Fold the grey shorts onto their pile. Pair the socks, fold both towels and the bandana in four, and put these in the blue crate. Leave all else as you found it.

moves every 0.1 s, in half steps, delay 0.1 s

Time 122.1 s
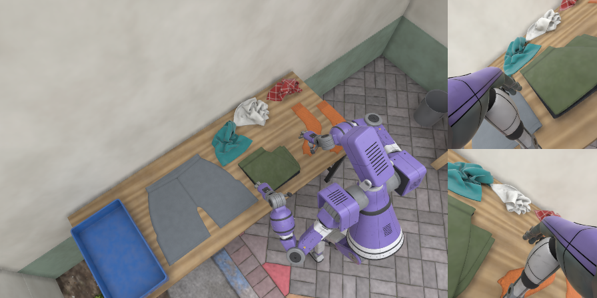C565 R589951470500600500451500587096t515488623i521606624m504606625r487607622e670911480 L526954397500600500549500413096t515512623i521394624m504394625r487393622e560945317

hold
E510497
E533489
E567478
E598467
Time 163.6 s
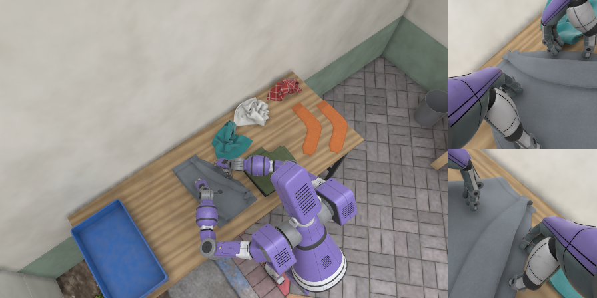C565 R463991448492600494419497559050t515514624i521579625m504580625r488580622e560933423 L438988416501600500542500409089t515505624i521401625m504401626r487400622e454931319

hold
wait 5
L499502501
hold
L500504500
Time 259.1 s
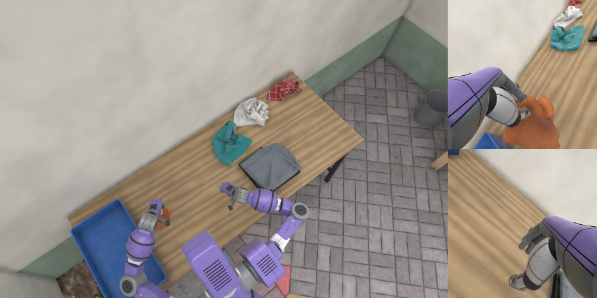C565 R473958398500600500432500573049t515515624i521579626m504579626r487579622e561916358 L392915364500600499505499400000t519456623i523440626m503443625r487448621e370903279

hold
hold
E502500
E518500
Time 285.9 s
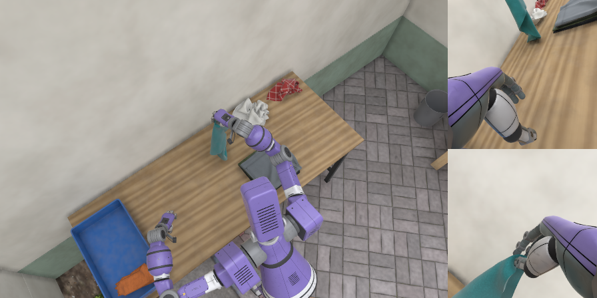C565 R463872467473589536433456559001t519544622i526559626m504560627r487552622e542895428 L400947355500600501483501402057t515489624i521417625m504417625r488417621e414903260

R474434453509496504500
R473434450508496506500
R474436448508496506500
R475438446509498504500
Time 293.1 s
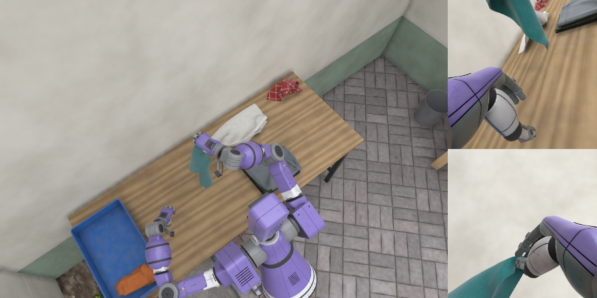C565 R445837418462578550429441538000t517544622i522560626m504559627r487552622e528863416 L397949363500600500480500402050t515485624i521420625m504419625r488419621e411911270

R508534453500492493500 L492504531t500497500i500502500m500501500
R510534457500492493500 L492504531500502500500t500490498i500506499m500504499
R513536460500490493500 L494506531500504500500t500501500i500501500m500502500
R513538460500490490500 L496508532t499500500i500502500m500503500r500502500
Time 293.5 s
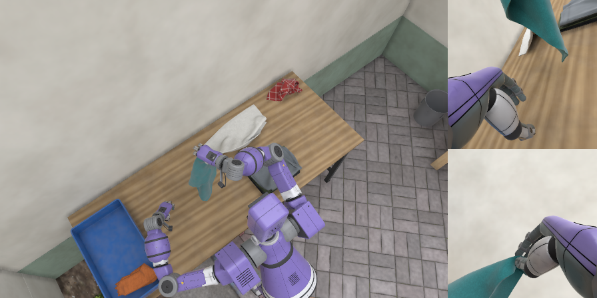C565 R447844408463579548424444534000t517544622i522560626m504559627r487552622e527865416 L395950370501600500478500403043t515481624i521423625m504421625r488422621e410915279

R513538462500490490500 L494508531500504503500t500501500m500500501r500503500
R514540461497490490500 L496506529t500493500i500504500m500501500
R516542462497490490500e504508505 L497506528500504500500t500499500i500501500
R516542462497490490500e517496508 L497508528500504500500t500494499i500504499m500503499r500503500
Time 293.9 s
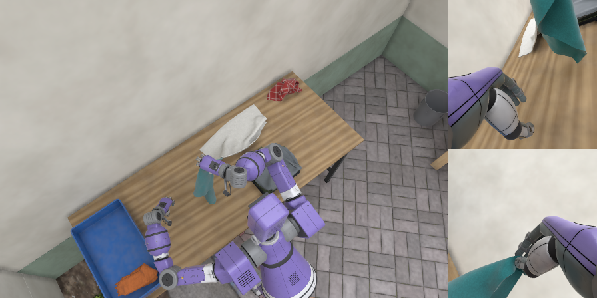C565 R450853399465582546418450528000t518544622i522560626m504559627r487552622e527868417 L394951377500600500475500403039t515479624i521426625m504424626r488424621e409918286

R515542466497490490500e521488506 L498508529500504500500t500502500i500499500m500501500
R518546466497490490500e521490506 L500508527500504500500t500493499i500504500m500502500
R518548466497490490500e515498506 L500506527500504500500t500503501i500500501
R518548469497490490500 L501508526t500498500i500501500r500503500
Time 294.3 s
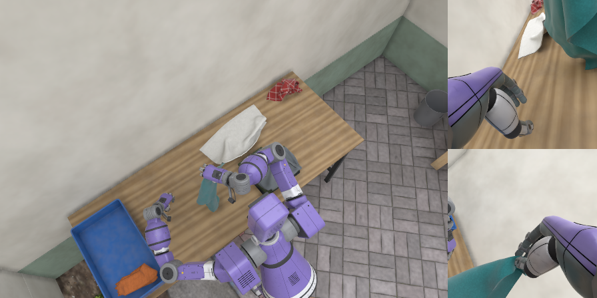C565 R453862391467585542413456522000t518544622i522560626m504558626r487552622e530867419 L394953383500600500472500404034t515476624i521428625m504425625r488427621e410919293

R516544472499492492500 L500508523502502501500t501489498i500506499m500505499
R514538478499494492500 L501506518502504501500t500501500i500501500m500504500r500502500
R510528483499494494500e505504504 L499504514t500495499i500504500m500502500
R506520489500496497500e510496503 L500502510t499507502i500498501m500501501
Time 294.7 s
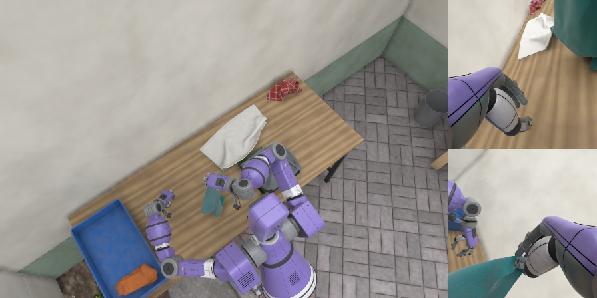C565 R457872385470587539409461517000t518544622i522560626m504558626r487552622e531870420 L394955388500600500469500405022t516469623i521433625m504430625r488430621e410920299

R504510495500498497500 Lt500505501
hold
L500500500
hold
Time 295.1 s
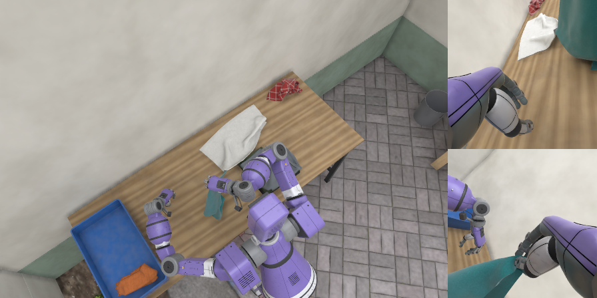C565 R458875383471588538408463515000t518544622i522560626m504558626r487552622e532869420 L394955389500600500469500405030t515476624i521431626m504430626r488430621e410921300

hold
hold
E500503
E500520
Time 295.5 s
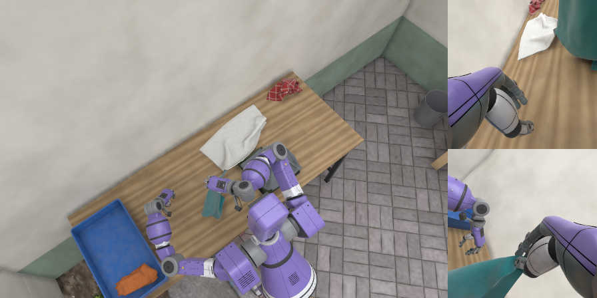C565 R458875383471588538408463515000t518544622i522560626m504558626r487552622e532869420 L394955389500600500469500405031t515476624i521431626m504431626r488430621e410921300

E500545
E500565
E500565
E500544
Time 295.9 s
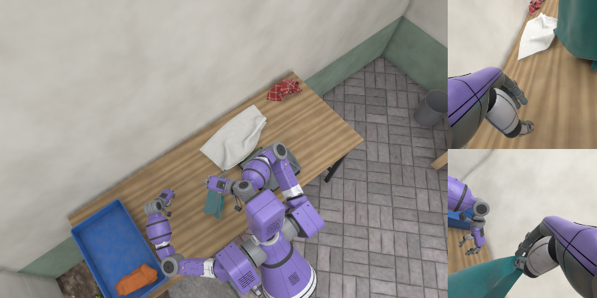C565 R458875383471588538408463515000t518544622i522560626m504558626r487552622e532869420 L394955389500600500469500405031t515476624i521431626m504431626r488430621e410921300

hold
hold
hold
hold
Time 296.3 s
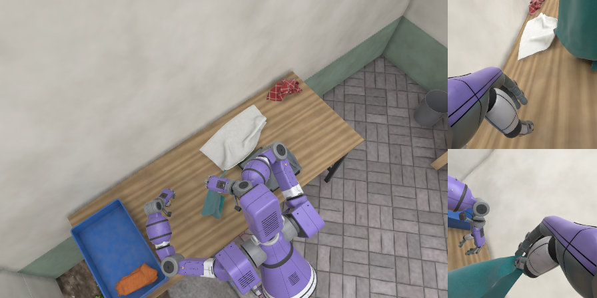C565 R458875383471588538408463515000t518544622i522560626m504558626r487552622e532869420 L394955389500600500469500405031t515476624i521431626m504431626r488430621e410921300

hold
hold
hold
hold
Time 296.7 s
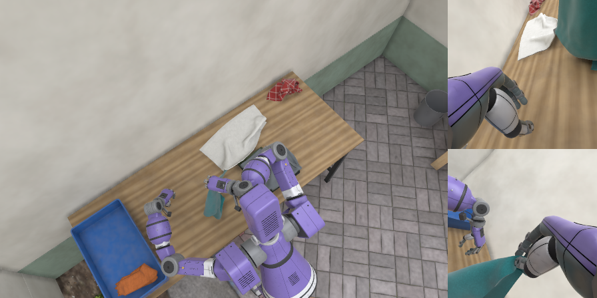C565 R458875383471588538408463515000t518544622i522560626m504558626r487552622e532869420 L394955389500600500469500405031t515476624i521431626m504431626r488430621e410921300

hold
hold
hold
hold
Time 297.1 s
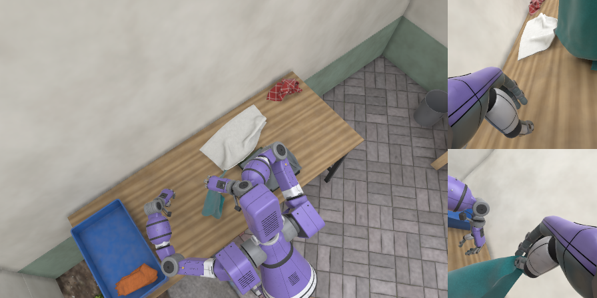C565 R458875383471588538408463515000t518544622i522560626m504558626r487552622e532869420 L394955389500600500469500405031t515476624i521431626m504431626r488430621e410921300

hold
hold
hold
hold
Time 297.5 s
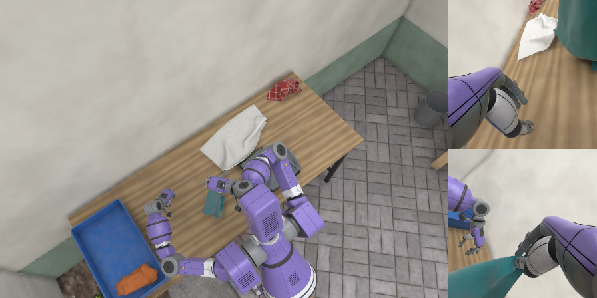C565 R458875383471588538408463515000t518544622i522560626m504558626r487552622e532869420 L394955389500600500469500405031t515476624i521431626m504431626r488430621e410921300

hold
hold
hold
hold
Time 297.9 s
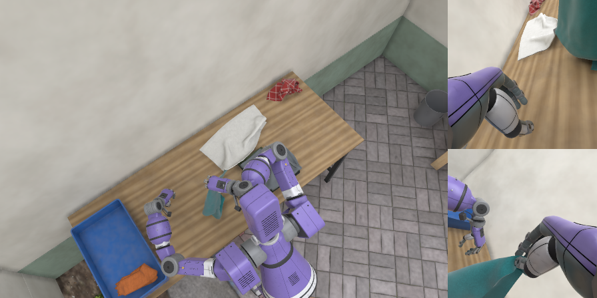C565 R458875383471588538408463515000t518544622i522560626m504558626r487552622e532869420 L394955389500600500469500405031t515476624i521431626m504431626r488430621e410921300

hold
hold
hold
hold
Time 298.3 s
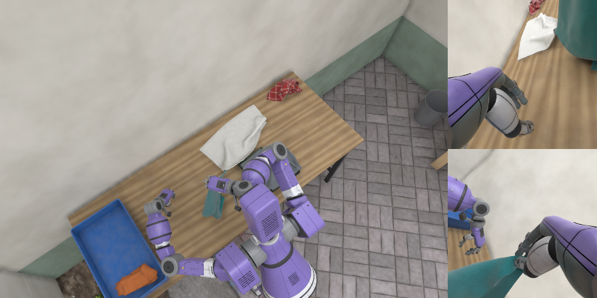C565 R458875383471588538408463515000t518544622i522560626m504558626r487552622e532869420 L394955389500600500469500405031t515476624i521431626m504431626r488430621e410921300

hold
hold
hold
hold
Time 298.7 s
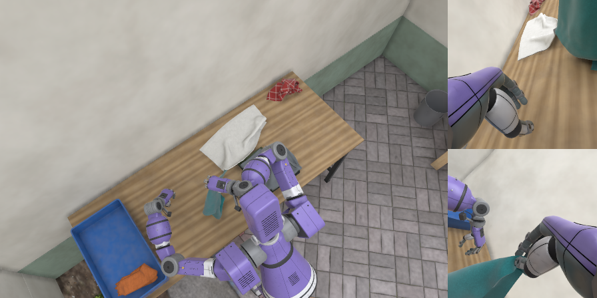C565 R458875383471588538408463515000t518544622i522560626m504558626r487552622e532869420 L394955389500600500469500405031t515476624i521431626m504431626r488430621e410921300

hold
hold
hold
hold
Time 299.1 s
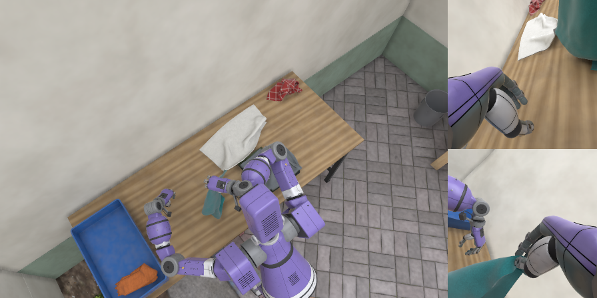C565 R458875383471588538408463515000t518544622i522560626m504558626r487552622e532869420 L394955389500600500469500405031t515476624i521431626m504431626r488430621e410921300

hold
hold
hold
hold
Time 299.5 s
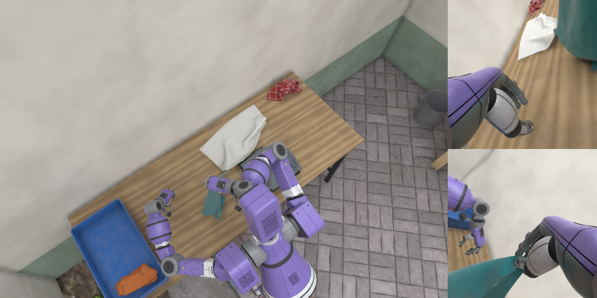C565 R458875383471588538408463515000t518544622i522560626m504558626r487552622e532869420 L394955389500600500469500405031t515476624i521431626m504431626r488430621e410921300

hold
hold
hold
hold
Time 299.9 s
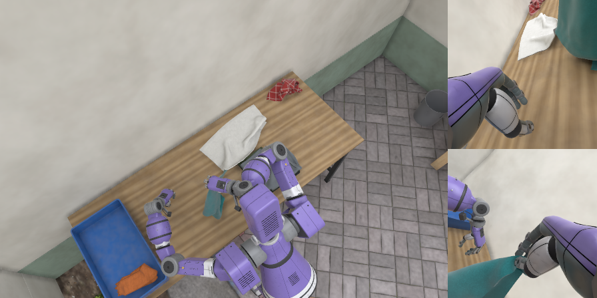C565 R458875383471588538408463515000t518544622i522560626m504558626r487552622e532869420 L394955389500600500469500405031t515476624i521431626m504431626r488430621e410921300

L506500512
L513500522500498500500
L521500536503496500500
L526500545503494500500
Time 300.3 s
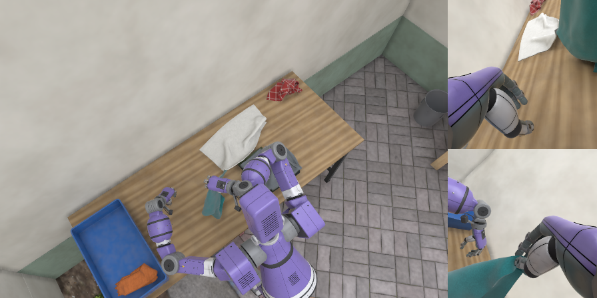C565 R458875383471588538408463515000t518544622i522560626m504558626r487552622e532869420 L396955392500600500470500405031t515476624i521431626m504431626r488430621e410921302

L532502551503494500500
L534502555503494500500
L535502554504494498500
L535504554506494499500
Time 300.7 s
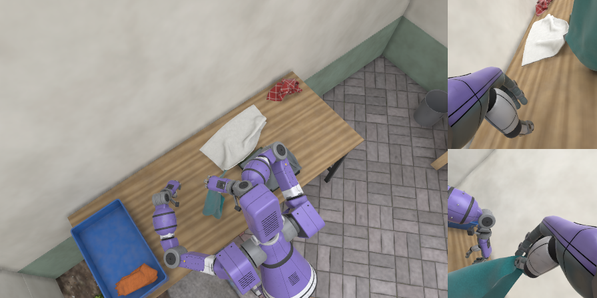C565 R458875383471588538408463515000t518544622i522560626m504558626r487552622e532869420 L403956404501600502474503403031t515476624i521431626m504431626r488430621e412923309

L534504551504494501500
L537504550504494501500e512500534
L539504552504494501500
L538506549503494500500
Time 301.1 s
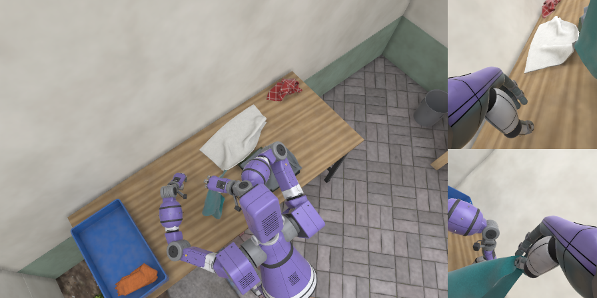C565 R458875383471588538408463515000t518544622i522560626m504558626r487552622e532869420 L411956415501600506479506402031t515476624i521431626m504431626r488430621e415924317

L540508547504494498500
L540506547506494499500
L539506544504494501500
L542506544503494500500
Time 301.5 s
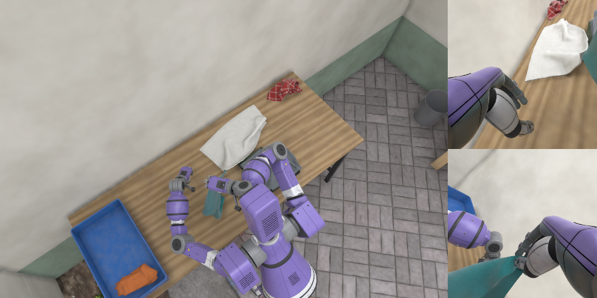C565 R458875383471588538408463515000t518544622i522560626m504558626r487552622e532869420 L420958426501600508483508402031t515476624i521431626m504431626r488430621e419926325

L545508544503494500500
L546508542503494500500
L550510543503494500500
L554512545504492501500
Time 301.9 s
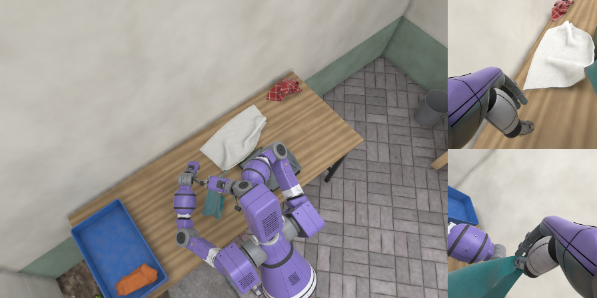C565 R458875383471588538408463515000t518544622i522560626m504558626r487552622e532869420 L430960435502599510488510401031t515476624i521431626m504431626r488430621e424927333

L554514545503492502500
L555514546502494501500
L554516548503494500500
L552518544503492500500e535500536
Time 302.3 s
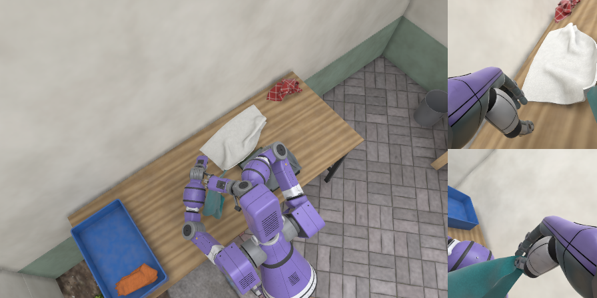C565 R458875383471588538408463515000t518544622i522560626m504558626r487552622e532869420 L442963445501599512493512401031t515476624i521431626m504431626r488430621e432928341

L552522541503492500500
L547522538503494500500
L542526534503494500500
L536528529502492501500
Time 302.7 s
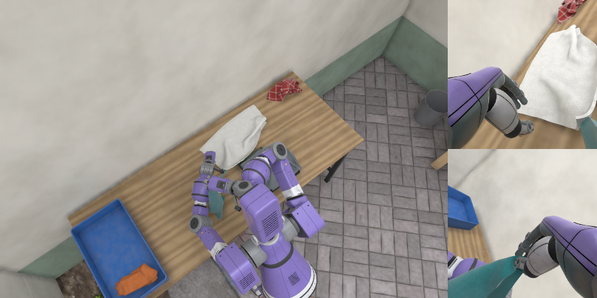C565 R458875383471588538408463515000t518544622i522560626m504558626r487552622e532869420 L452967454501599513498513401031t515476624i521431626m504431626r488430621e440929349

L530530523502494501500
L524534518502494501500
L518544513
L516552512e521506508
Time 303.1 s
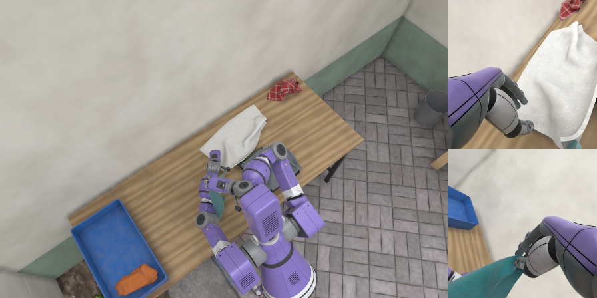C565 R458875383471588538408463515000t518544622i522560626m504558626r487552622e532869420 L459975459500599514503514401031t515476624i521431626m504431626r488430621e448930354

L511554508e514500508
L506548505e512498507
R501498498 L503538502503500500500e511498506
L502528501e508500503
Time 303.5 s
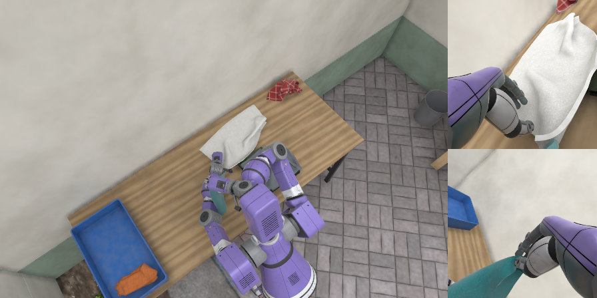C565 R458875383471588538408463515000t518544622i522560626m504558626r487552622e532869420 L461986460499599514503514401031t515476624i521431626m504431626r488430621e452931356

L500516500
L500506500
hold
hold
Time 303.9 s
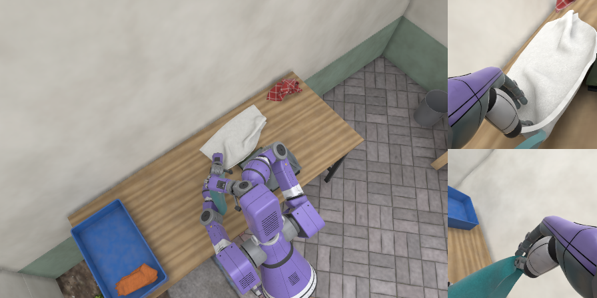C565 R458875383471588538408463515000t518544622i522560626m504558626r487552622e532869420 L461989461499599515503515401031t515476624i521431626m504431626r488430621e453931356

hold
L500502500
L499508502
R500500500 L499512502
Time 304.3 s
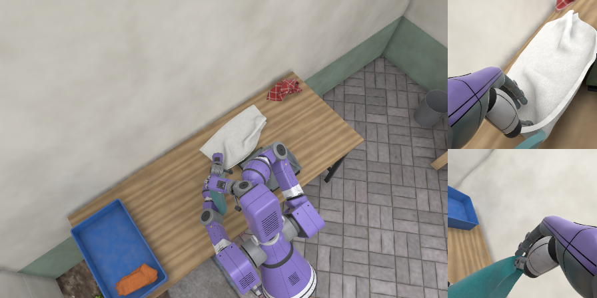C565 R458875383471588538408463515000t518544622i522560626m504558626r487552622e532869420 L461989461499599515503515401031t515476624i521431626m504431626r488430621e453931356

L502510501
L502510501
L500512503
L499512502
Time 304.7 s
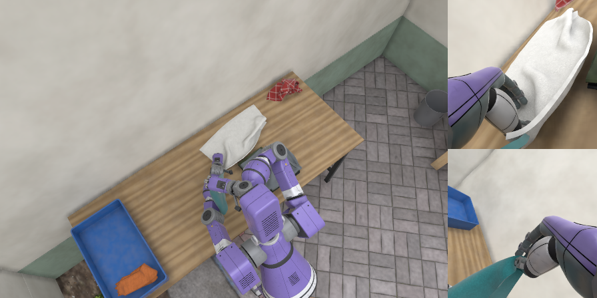C565 R458875383471588538408463515000t518544622i522560626m504558626r487552622e532869420 L461991461500599515503515401031t515477624i521431626m504431626r488430621e455931357

L500514500t500499500
L498512499
hold
Lt502498501
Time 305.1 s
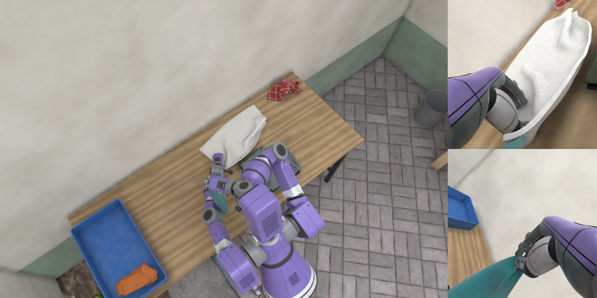C565 R458875383471588538408463515000t518544622i522560626m504558626r487552622e532869420 L461991461500599515503515401031t514477624i521431626m504431626r488430621e456931358

L497514500
L497512500
Lt502498500
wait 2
Lt502498500
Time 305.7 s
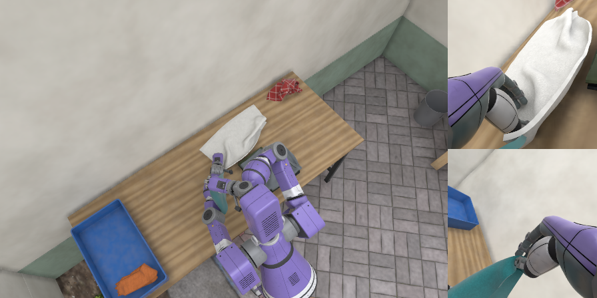C565 R458875383471588538408463515000t518544622i522560626m504558626r487552622e532869420 L461991461500599515503515401030t515476625i521431626m504431626r488430621e456930358

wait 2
Lt502498500
hold
R500498503
R501494506
R502492507 Lt503499500
R502490507
R502490507
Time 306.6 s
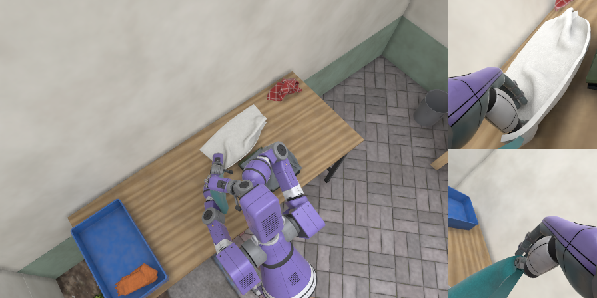C565 R458874383471588538408463515000t518544622i522560626m504558626r487552622e533869420 L461991461500599515503515401030t515476624i521431626m504431626r488430621e456930358

R504490505
R504490505
R502490507
R502490507 Lt502500500
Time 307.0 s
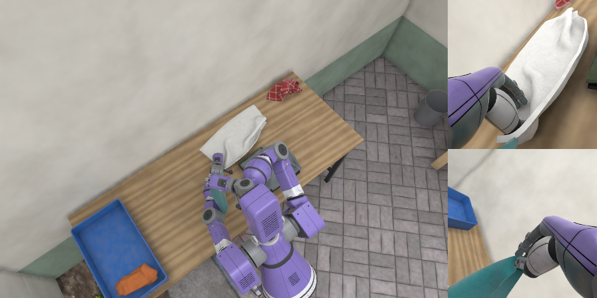C565 R459872384471588538408463515000t518544622i522560626m504558626r487552622e534868420 L461991461499599515503515401030t515475624i521431626m504431626r488430621e456930358

R504490508
R505488506
R504488505
R502488504
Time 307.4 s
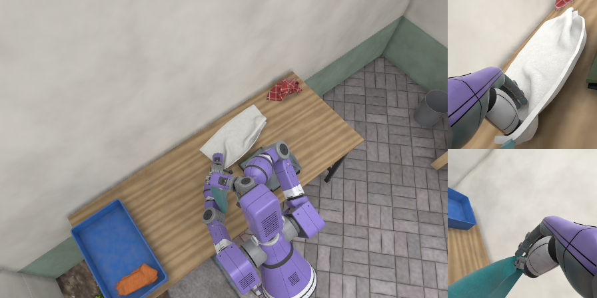C565 R460870386471588538408463515000t518544622i522560626m504558626r487552622e535868421 L461991461500599515503515401030t515476624i521431626m504431626r488430621e456930358

R504488505
R504488505
R502488507 Lt501500501
R504488505
